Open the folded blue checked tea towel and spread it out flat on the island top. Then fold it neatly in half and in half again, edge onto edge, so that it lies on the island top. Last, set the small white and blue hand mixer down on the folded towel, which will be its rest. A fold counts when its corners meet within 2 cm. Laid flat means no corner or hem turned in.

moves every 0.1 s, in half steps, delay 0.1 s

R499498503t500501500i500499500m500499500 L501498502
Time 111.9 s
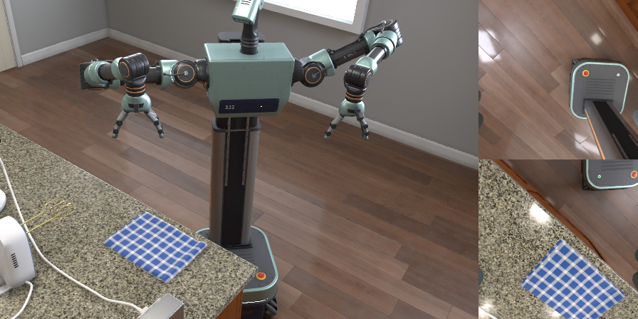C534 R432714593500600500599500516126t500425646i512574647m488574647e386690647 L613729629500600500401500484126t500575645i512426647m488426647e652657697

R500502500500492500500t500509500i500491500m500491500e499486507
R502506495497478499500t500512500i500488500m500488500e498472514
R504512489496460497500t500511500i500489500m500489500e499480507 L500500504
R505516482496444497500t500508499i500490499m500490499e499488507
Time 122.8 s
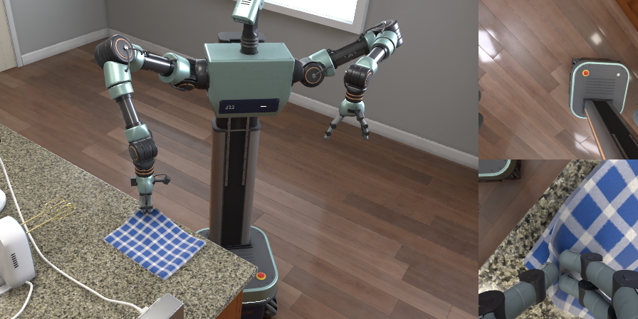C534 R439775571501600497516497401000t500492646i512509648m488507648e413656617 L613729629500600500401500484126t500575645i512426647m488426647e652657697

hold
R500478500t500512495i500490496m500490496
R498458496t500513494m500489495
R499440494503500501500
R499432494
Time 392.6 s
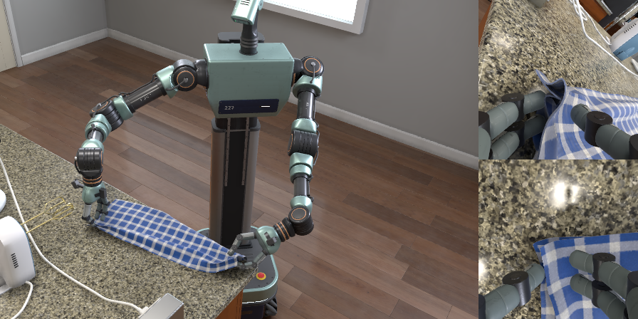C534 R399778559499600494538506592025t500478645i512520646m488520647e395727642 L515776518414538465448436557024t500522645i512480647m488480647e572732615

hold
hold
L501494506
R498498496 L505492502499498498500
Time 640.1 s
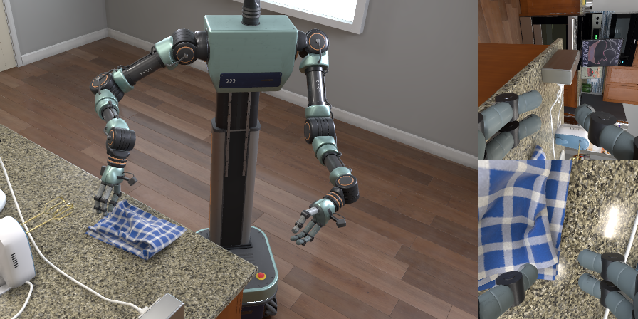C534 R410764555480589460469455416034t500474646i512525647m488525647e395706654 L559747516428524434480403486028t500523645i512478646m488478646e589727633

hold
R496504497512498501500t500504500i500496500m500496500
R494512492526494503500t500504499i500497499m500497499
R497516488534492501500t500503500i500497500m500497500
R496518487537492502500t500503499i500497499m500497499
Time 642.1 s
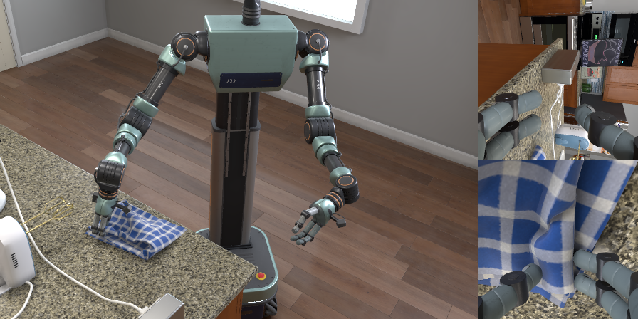C534 R406780551480598504480500402026t500477645i512521647m488521647e423725629 L559747516428524434480403486028t500523645i512478646m488478646e589727633

Rt500504500i500495500m500495500
R502498499t500504500i500496500m500496500
R502498499t500504500i500496500m500496500
R500498500t500504500i500495500m500496500
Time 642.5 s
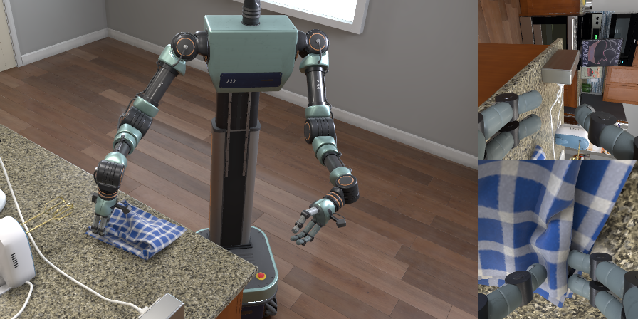C534 R406780551480598504480500402016t500482645i512515646m488515646e424725628 L559747516428524434480403486028t500523645i512478646m488478646e589727633

R500498500t500504500m500496500
R500498500t500504500i500495500m500496500
R502498499t500504500i500495500m500495500
Rt500504500i500495500m500495500
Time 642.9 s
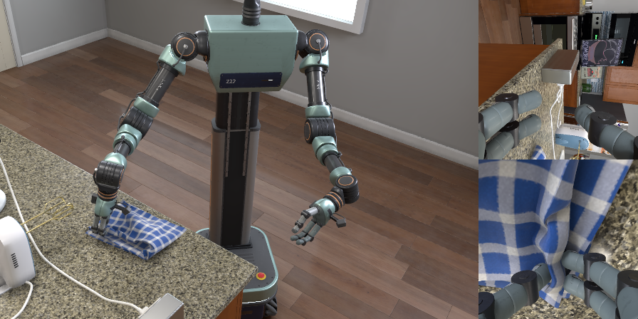C534 R406780550480598504480500402006t500487645i512510647m488511646e424724627 L559747516428524434480403486028t500523645i512478646m488478646e589727633

Rt500504500i500495500m500495500
R501496502t500504500i500495500m500495500
Rt500505500i500495500m500495500
Ri500495500m500494500
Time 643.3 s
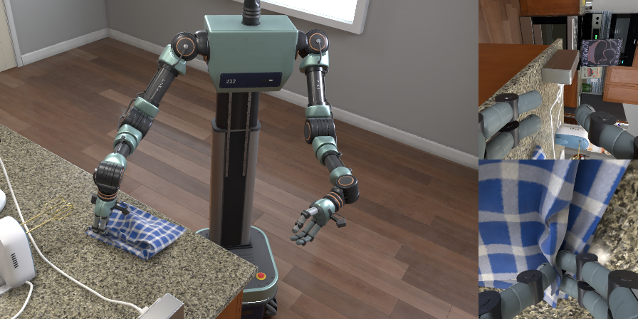C534 R406780550480598504480500402000t500490646i512505648m488506648e424724627 L559747516428524434480403486028t500523645i512478646m488478646e589727633

Rt500504498i500496498m500496498
Rt500509496i500492496m500492496
Rt500514494i500489495m500489495
Rt500514494i500488495m500488495
R502494504
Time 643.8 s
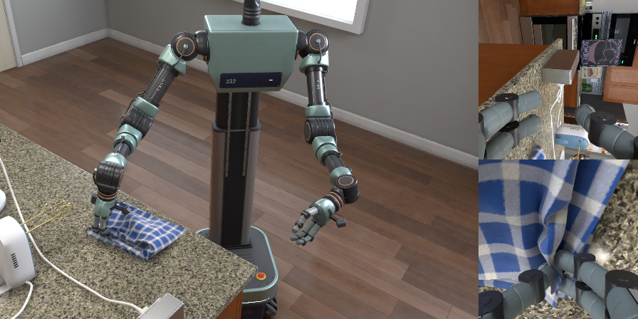C534 R406780550480598504480500402000t500491646i512504648m488505647e424724627 L559747516428524434480403486028t500523645i512478646m488478646e589727633

R502490504
R501486502
R502484499
R502488499
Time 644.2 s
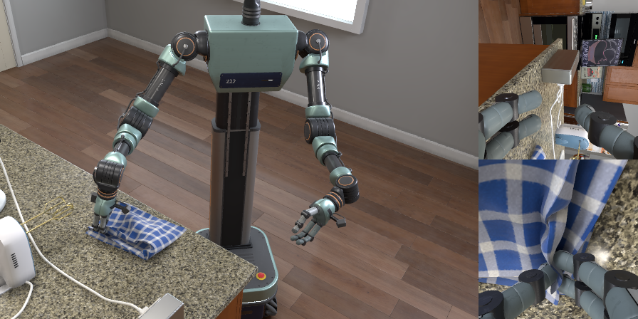C534 R406778549480598504480500402000t500491646i512504648m488504647e424724627 L559747516428524434480403486028t500523645i512478646m488478646e589727633

hold
hold
hold
R493496503493506503500
R485496505488512508500
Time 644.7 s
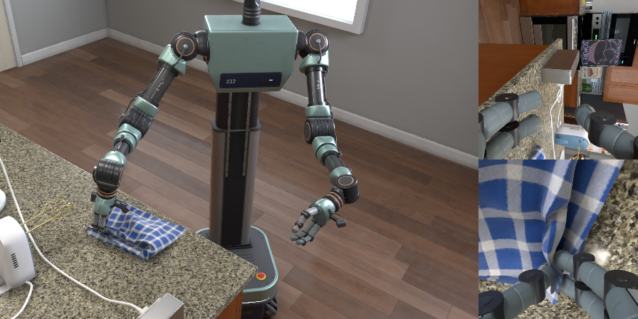C534 R406778549480598504479499402000t500491646i512504648m488504647e424724627 L559747516428524434480403486028t500523645i512478646m488478646e589727633

R482496509486514509500
R482496509486514507500
R481496507484514508500
R480496505484514508500
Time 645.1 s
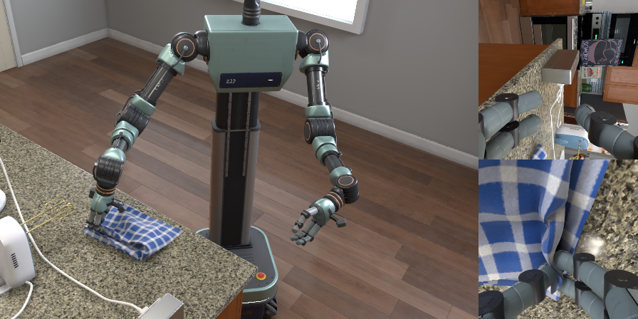C534 R402777550474596496470488405000t500491646i512504648m488504647e420724631 L559747516428524435480403486028t500523645i512478646m488478646e589727633

R483496506484514508500
R484496508486514507500
hold
hold
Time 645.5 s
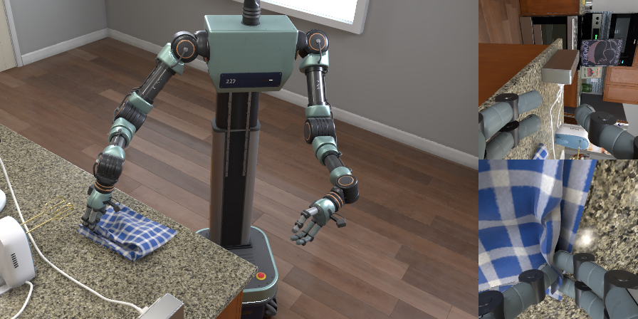C534 R398777551468594489461476411000t500491646i512504648m488504647e416724637 L559747516428524435480403486028t500523645i512478646m488478646e589727633

R501496502
hold
hold
hold
R501496502
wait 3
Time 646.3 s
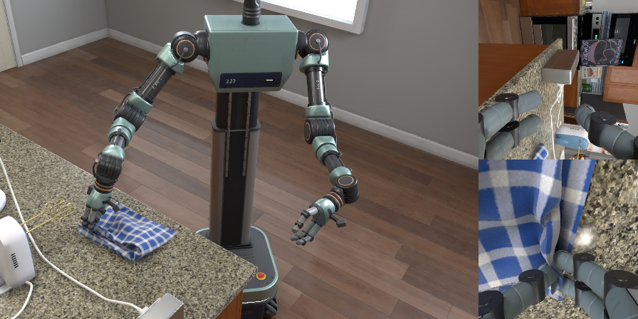C534 R397777550468594489461476411000t500491646i512504648m488504647e416724637 L559747516428524434480403486028t500523645i512478646m488478646e589727633

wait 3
R505486506497502504500
R507476510494502505500
R508472512492502506500
R508472512492502506500
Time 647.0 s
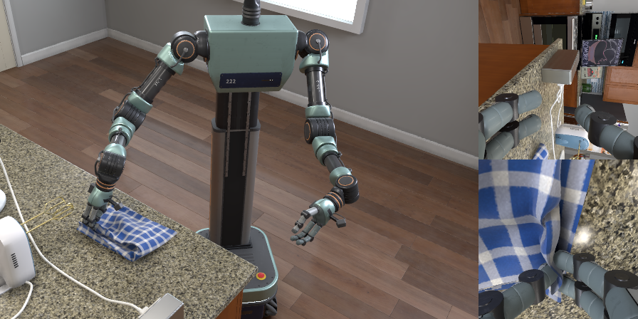C534 R398775551466593487461474412000t500491646i512504648m488504647e415724639 L559747516428524435480403486028t500523645i512478646m488478646e589727633

R510472511492502506500
R510470511491502504500
R508472512491502504500
R503474512492502506500
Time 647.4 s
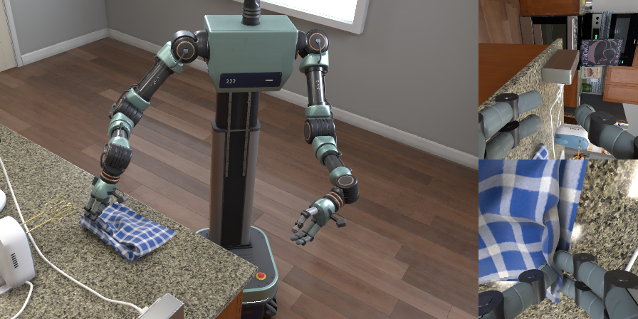C534 R400769553462591482461466414000t500491646i512504648m488504647e412723642 L559747516428524435480403486028t500523645i512478646m488478646e589727633

R494480514494500505500
R488488517495500503500
R483496515
R481502511
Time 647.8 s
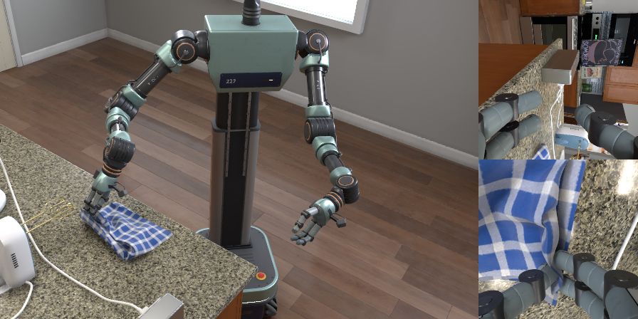C534 R398765555459588477462461416000t500491646i512504648m488504647e407720647 L559747516428524435480403486028t500523645i512478646m488478646e589727633

R488502508
hold
hold
hold
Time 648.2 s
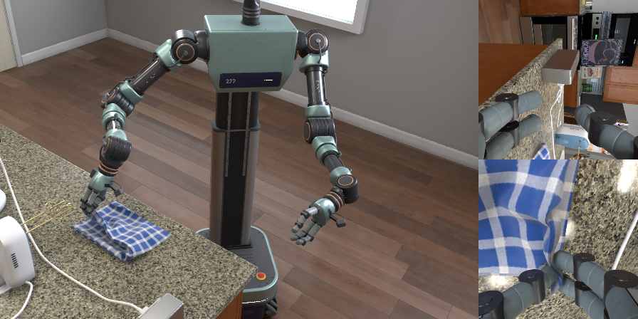C534 R396766556459588477462461416000t500491646i512504648m488504647e404717648 L559747516428524434480403486028t500523645i512478646m488478646e589727633

hold
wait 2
R496506500495502503500
R491516500490506503500
R487520502487506502500
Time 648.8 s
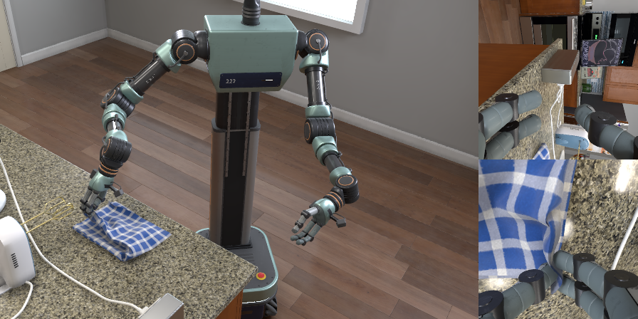C534 R395767556458587476461458418000t500491646i512504648m488504647e405718648 L559747516428524434480403486028t500523645i512478646m488478646e589727633

R487520500487504502500
R488520497492504502500
R490522498494504501500
R491520495
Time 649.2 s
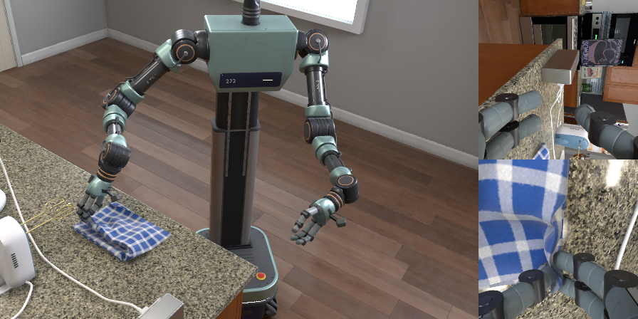C534 R392773555456585471458452423000t500491646i512504648m488504647e405719651 L559747516428524434480403486028t500523645i512478646m488478646e589727633

R490520498
R492518497
R492518497
R496510500
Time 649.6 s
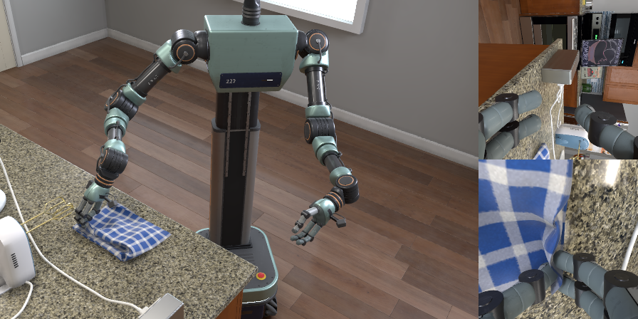C534 R390777554456585470458451423000t500491646i512504648m488504647e407721651 L559747516428524434480403486028t500523645i512478646m488478646e589727633

hold
hold
hold
R500496500t500511495i500491496m500491496
R499496498t500503497i500500498m500500498
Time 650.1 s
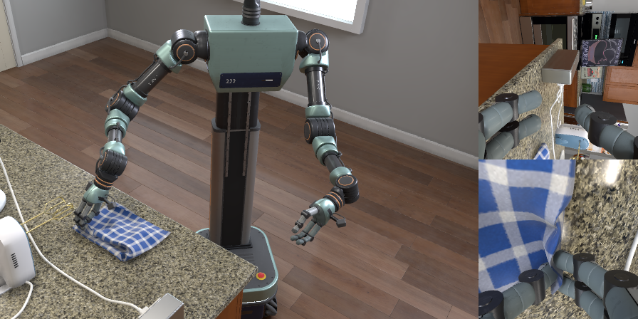C534 R389779554456585470458451423000t500491646i512504648m488504647e408722650 L559747516428524434480403486028t500523645i512478646m488478646e589727633

R499494498t500493499i500511499m500510499
R499492498t500490499i500514499m500513499
R502488499t500489501i500514500m500513500
R506484504t500494500i500507500m500508500
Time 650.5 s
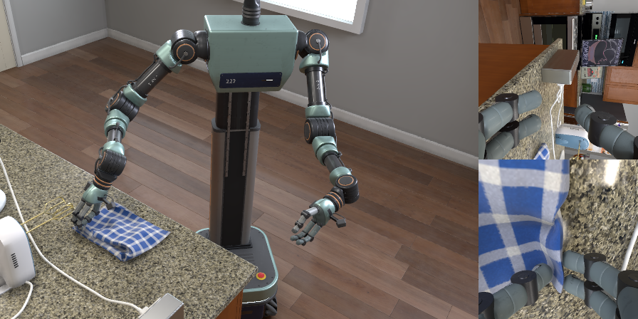C534 R389778553456585470458451423012t500484645i512513646m488513646e408722650 L559747516428524434480403486028t500523645i512478646m488478646e589727633

R512470512t500498500m500503500
R519460520501502497500
R521456530506502490500
R522462540512502483500
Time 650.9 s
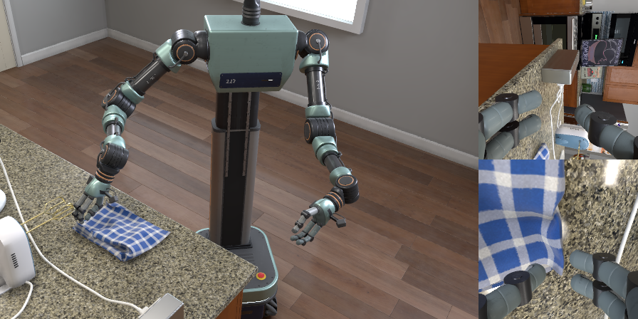C534 R392772555457586471457453423020t500480645i512518647m488518646e405719651 L559747516428524435480403486028t500523645i512478646m488478646e589727633

R523466547515504480500
R522474549517504476500
R523482551518504473500
R524490553518504473500
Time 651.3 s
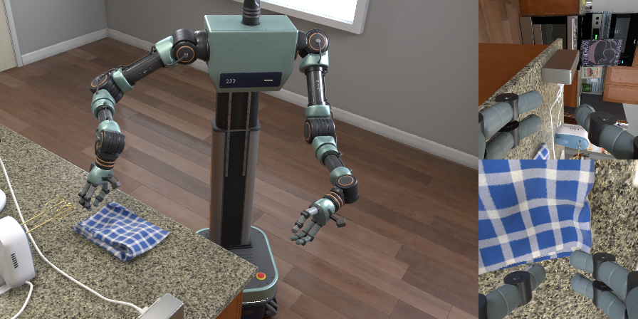C534 R396766565471594482449469420021t500480645i512518647m488518646e395705652 L559747516428524435480403486028t500523645i512478646m488478646e589727633

R520498550516504474500
R516502541514504478500
R510502526
hold
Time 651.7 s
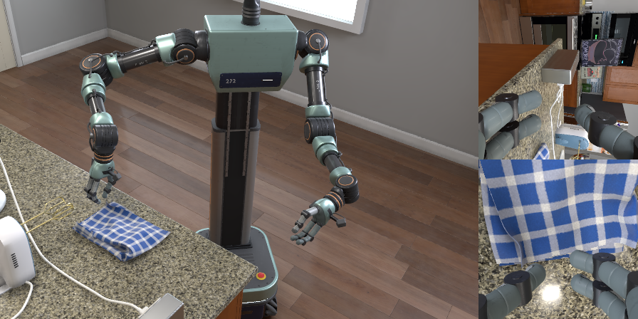C534 R401766574486599493443487419021t500480645i512518647m488518646e388688652 L559747516428524434480403486028t500523645i512478646m488478646e589727633

R500496504502500499500
hold
hold
R505508515500494496500
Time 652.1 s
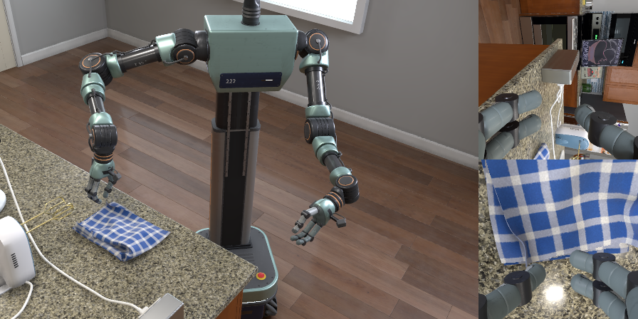C534 R401766575487599494442488419021t500480645i512518647m488518646e387687652 L559747516428524434480403486028t500523645i512478646m488478646e589727633

R511518528501486493500
R514524533502482490500
R515528531502482490500
R510532524503486492500
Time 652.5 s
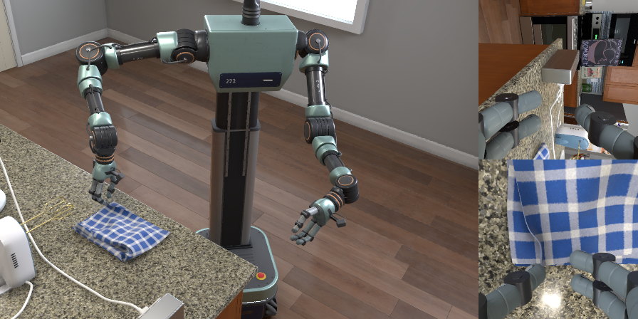C534 R403771579493600495451492413021t500480645i512518647m488518646e386676650 L559747516428524434480403486028t500523645i512478646m488478646e589727633

R505536520502492495500
R503536514501496497500
R503528510
R504514505
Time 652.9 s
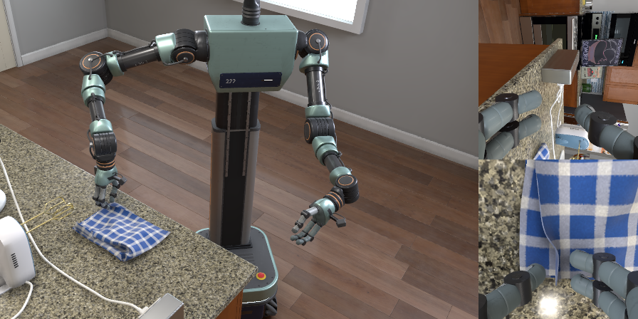C534 R404779582497600496455495411021t500480645i512518647m488518646e387687655 L559747516428524434480403486028t500523645i512478646m488478646e589727633

hold
R501498502
hold
hold
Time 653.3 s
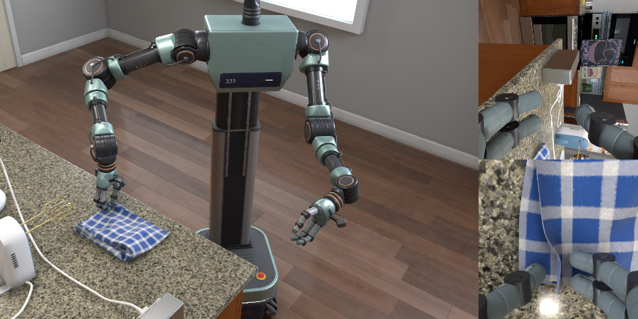C534 R404781582497600496455495411021t500480645i512518647m488518646e388693657 L559747516428524434480403486028t500523645i512478646m488478646e589727633

Rt500504500i500496500m500496500
R500498504i500495500
Rt500505500i500495500m500496500
R502498504t500505500i500495500m500495500
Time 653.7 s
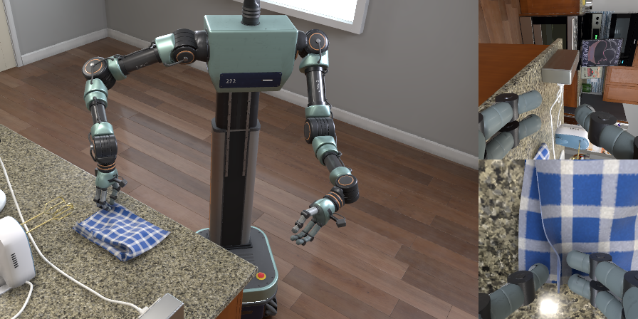C534 R404781582497600496455495411014t500484645i512515647m488515646e388693657 L559747516428524434480403486028t500523645i512478646m488478646e589727633

Ri500495500
Rt500504500i500495500m500495500
Rt500504500i500495500m500495500
Rt500504500i500495500m500495500
